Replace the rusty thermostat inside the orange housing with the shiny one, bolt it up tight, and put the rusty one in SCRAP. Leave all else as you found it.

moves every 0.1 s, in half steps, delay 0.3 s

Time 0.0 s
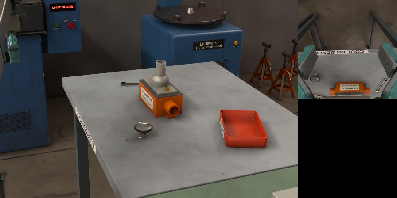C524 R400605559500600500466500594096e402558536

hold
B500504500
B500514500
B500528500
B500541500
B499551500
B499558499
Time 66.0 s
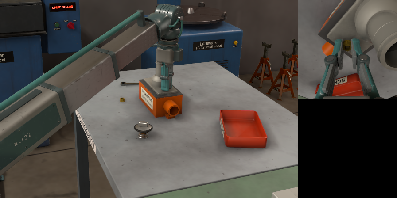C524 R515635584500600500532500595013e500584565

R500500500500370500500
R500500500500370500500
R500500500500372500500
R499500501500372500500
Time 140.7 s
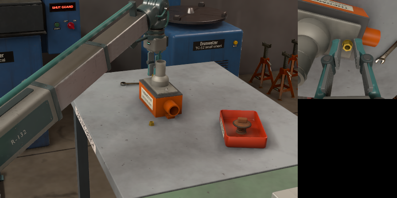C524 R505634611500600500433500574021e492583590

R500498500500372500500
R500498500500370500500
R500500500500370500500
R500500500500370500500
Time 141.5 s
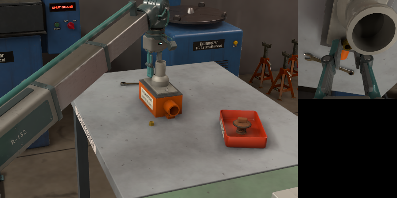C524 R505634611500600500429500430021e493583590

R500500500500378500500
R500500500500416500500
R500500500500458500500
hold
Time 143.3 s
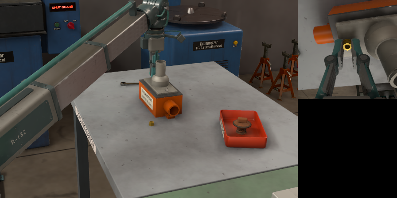C524 R505634611500600500520500402013e492583591

R500500500500628500500
R500500500500628500500
R500500500500630500500
R500500500500630500500
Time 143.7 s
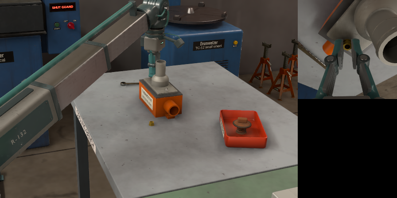C524 R505634611500600500448500415013e492583591

R500500500500630500500
R500500500500628500500
R500500500500628500500
R500500500500628500500
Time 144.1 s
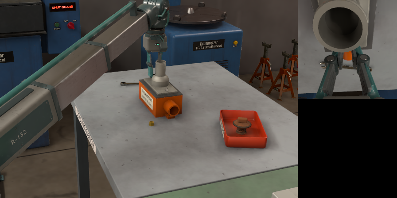C524 R505634611500600500402500478013e493583591

R500500500500630500500
R499500499500630500500
R499500499500630500500
R500500500500628500500
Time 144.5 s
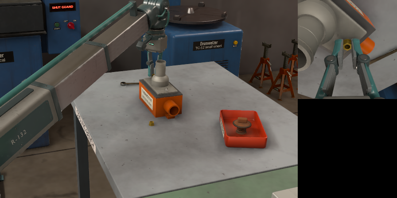C524 R505634611500600500411500546013e493583590

R499500501500628500500
R499500501500630500500
R499500501500630500500
R499500501500630500500
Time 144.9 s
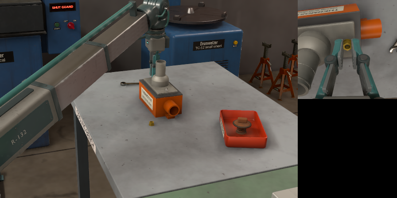C524 R505634611500600500482500598013e493583590

R499500501500628500500
R499500501500628500500
R499500501500628500500
R499500501500630500500
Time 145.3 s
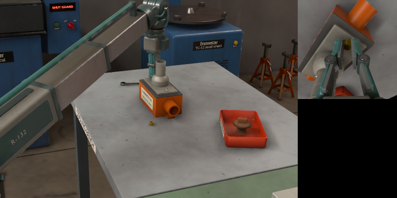C524 R505634611500600500559500581013e492583590

R499500501500622500500
R499500501501584501500
R499500501501542501500
hold
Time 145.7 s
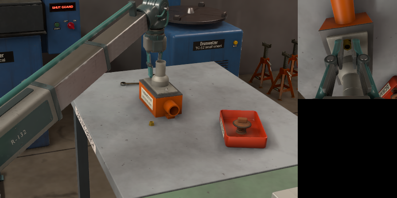C524 R505634611501600500599499514013e492583590

hold
hold
R499500501500500500510
R499500501500500500508
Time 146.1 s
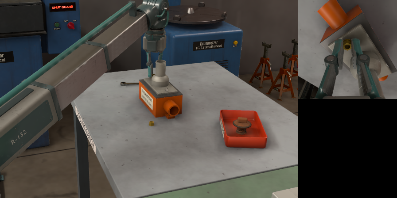C524 R505634611500600500597500477013e492583590

hold
hold
R503500500500492500500
R501500499500454500500
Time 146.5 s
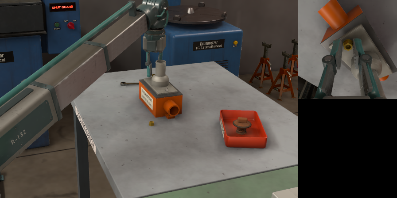C524 R504634612500600500597500476023e492583591

R500500500500412500500
R500500500500384500500
R500498500500374500500
R500500500500372500500
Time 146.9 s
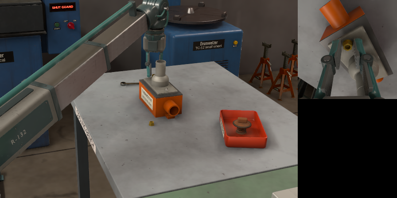C524 R505634611500600500600500492021e492583591

R500500500500370500500
R500500500500370500500
R500500500500370500500
R500500500500372500500
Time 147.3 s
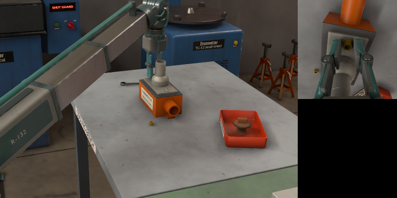C524 R505634611500600500577500564021e492583590

R500500500500372500500
R500500500500372500500
R500500500500370500500
R500500500500370500500
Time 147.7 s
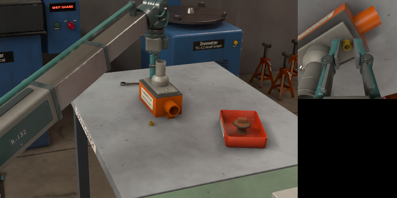C524 R505634611500600500507499600021e492583590

R500500500499370499500
R500500500499372499500
R500500500500372500500
R500500500500372500500
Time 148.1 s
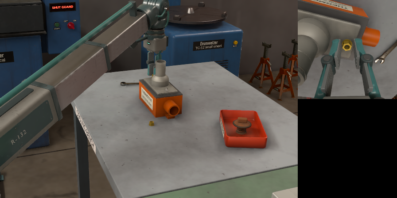C524 R505634611500600500432499574021e492583590

R500500500500370500500
R500500500500370500500
R500500500500370500500
R500500500500372500500
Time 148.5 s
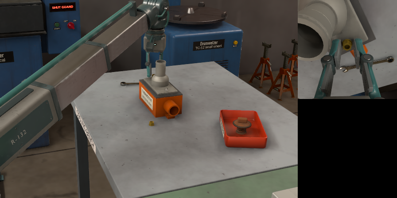C524 R505634611500600500400500503021e492583590

R500500500500372500500
R500500500500370500500
R500500500500370500500
R500500500500370500500
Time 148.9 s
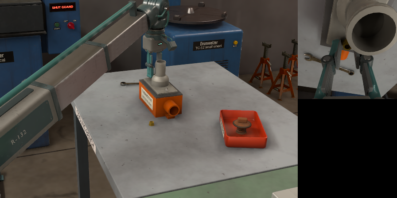C524 R505634611500600500429500430021e492583590

R500500500500378500500
R500500500500416500500
hold
R500500500500488500500
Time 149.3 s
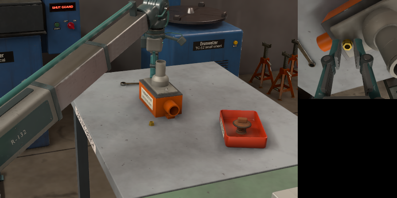C524 R505634611500600500502500400021e492583591

hold
hold
R500500500500500500479
hold
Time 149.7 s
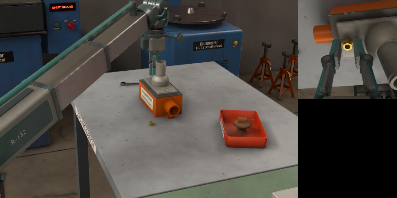C524 R505634611500600500529500404021e492583591

hold
hold
hold
hold
R500500500500508500500
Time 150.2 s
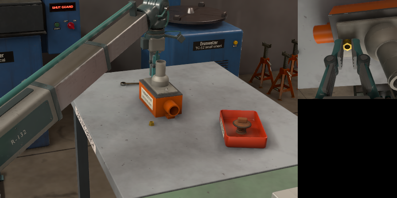C524 R505634611500600500529500404013e492583591

R500500500500546500500
R500500500500588500500
R500500500500616500500
R500500500500626500500
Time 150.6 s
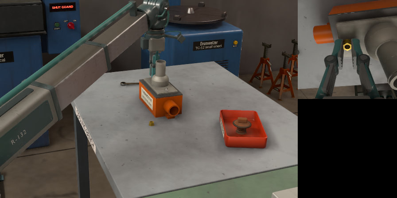C524 R505634611500600500525500403013e493583591

R500500500500628500500
R500500500500628500500
R500500500500628500500
R500500500500630500500
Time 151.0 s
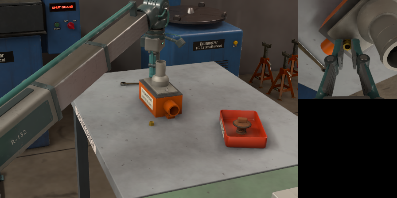C524 R505634611500600500457500410013e493583590

R500500500500630500500
R500500500500630500500
R500500500500628500500
R500500500500628500500
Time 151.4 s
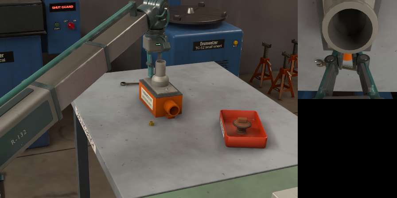C524 R505634611500600500405500468013e493583590

R500500500500630500500
R500500500499630501500
R500500500499630501500
R500500500500628500500
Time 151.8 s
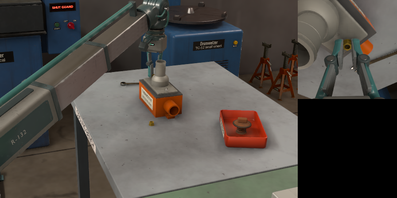C524 R505634611500600500411500546013e492583590

R500500500500628500500
R500500500500628500500
R500500500500630500500
R500500500500630500500
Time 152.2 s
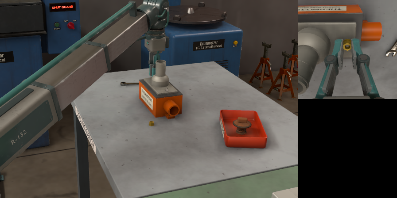C524 R505634611500600500472500596013e492583590

R499500501500630500500
R499500501500628500500
R499500501500628500500
R500500500500630500500
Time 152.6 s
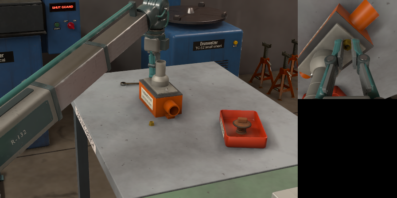C524 R505634611500600500550500587013e492583590

R500500500500630500500
R500500500500622500500
R500500500500584500500
R499500501500542500500
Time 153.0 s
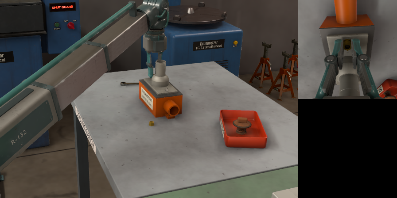C524 R505634611500600500597500524013e492583590

hold
hold
hold
R500500500500500500510
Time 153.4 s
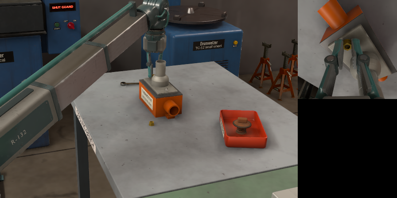C524 R505634611500600500597500477013e492583590

R500500500500500500508
hold
hold
R500500500500492500500
R500500500500456500500
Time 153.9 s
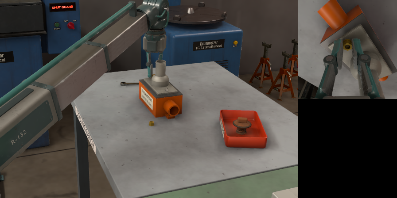C524 R505634611500600500597500477019e492583591

R500500500500412500500
R500500500500384500500
R500500500500374500500
R500500500500372500500
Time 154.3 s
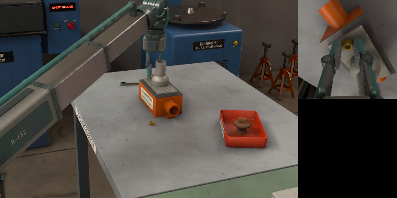C524 R505634611500600500599500485021e492583591

R500500500500370500500
R500500500500370500500
R500500500500370500500
R500500500500372500500
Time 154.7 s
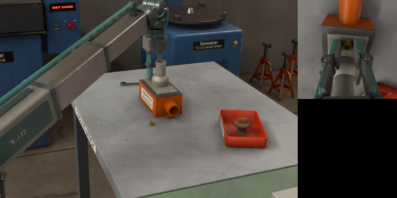C524 R505634611500600500583500556021e492583591

R500500500500372500500
R500500500500372500500
R500500500500370500500
R500500500500370500500
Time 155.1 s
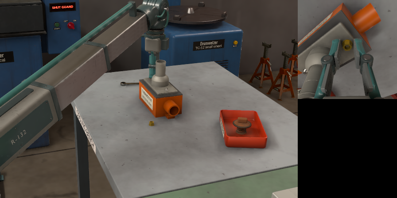C524 R505634611500600500526500597021e492583590

R500500500500370500500
R500500500500372500500
R500500500500372500500
R500500500500372500500
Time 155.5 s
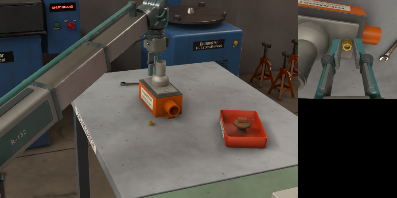C524 R505634611500600500440500580021e492583590

R500500500500370500500
R500500500500370500500
R500500500500370500500
R500500500500372500500
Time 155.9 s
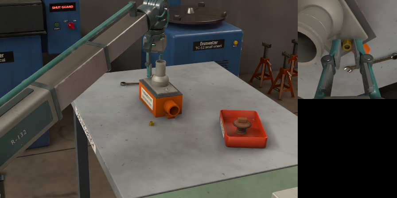C524 R505634611500600500401500513021e492583590

R500500500500372500500
R500500500501372499500
R500500500501370499500
R500500500500370500500
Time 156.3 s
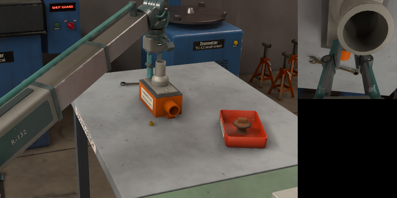C524 R505634611499600500422500437021e493583590

R500500500500378500500
R500500500500416500500
R500500500500458500500
hold
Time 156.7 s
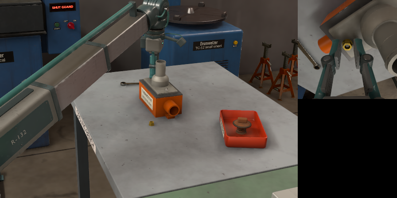C524 R505634611500600500492500400021e492583590

hold
hold
R500500500500500500479
hold
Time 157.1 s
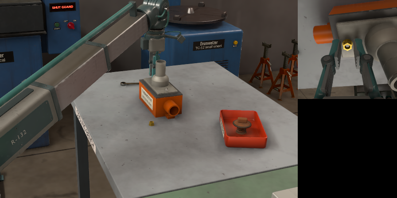C524 R505634611500600500529500404021e493583591

hold
hold
hold
hold
R500500500500508500500
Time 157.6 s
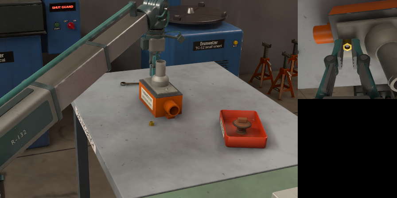C524 R505634611500600500529500404013e493583591

R500500500500546500500
R500500500500588500500
R500500500500616500500
R500500500500626500500
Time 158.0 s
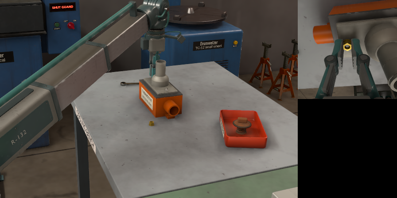C524 R505634611500600500528500404013e493583591

R500500500500628500500
R500500500500628500500
R500500500500628500500
R500500500500630500500
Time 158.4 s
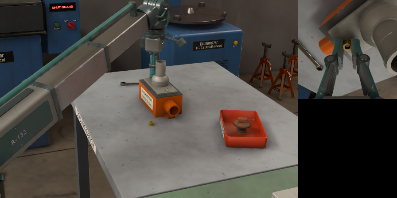C524 R505634611500600500466500406013e493583590

R500500500500630500500
R500500500500630500500
R500500500500628500500
R500500500500628500500
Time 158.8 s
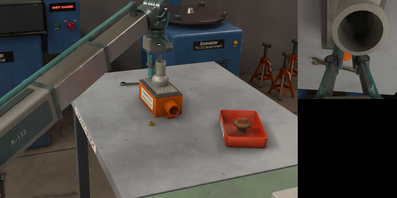C524 R505635611500600500409500459013e493583590

R500500500500630500500
R500500500500630500500
R500500500500630500500
R500500500500628500500
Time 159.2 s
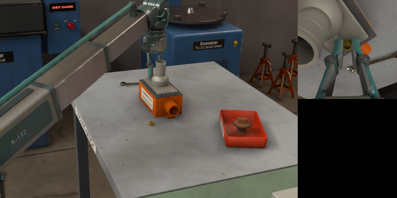C524 R505635611500600500407500537013e492583590

R500500500500628500500
R500500500500630500500
R500500500500630500500
R500500500500630500500
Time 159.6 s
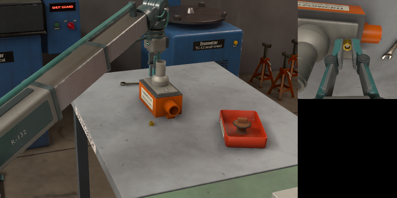C524 R505635611500600500463500593013e492584590

R500500500500628500500
R500500500500628500500
R500500500500628500500
R500500500500630500500
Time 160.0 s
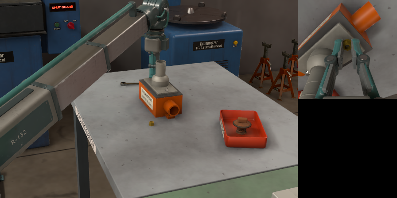C524 R505635611500600500541500591013e492584590

R500500500500630500500
R500500500500622500500
R500500500500584500500
R500500500500542500500
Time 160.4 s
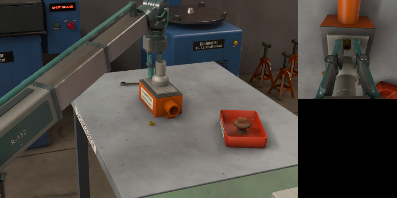C524 R505635611500600500594500534013e492584591

hold
hold
hold
R500500500500500500510
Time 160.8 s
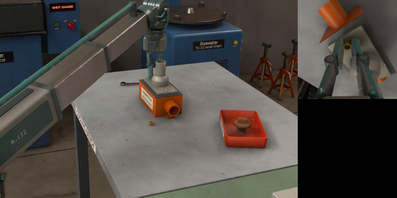C524 R505635611500600500598500478013e492584591

R500500500500500500508
hold
hold
R500500500500492500500
R500500500500456500500
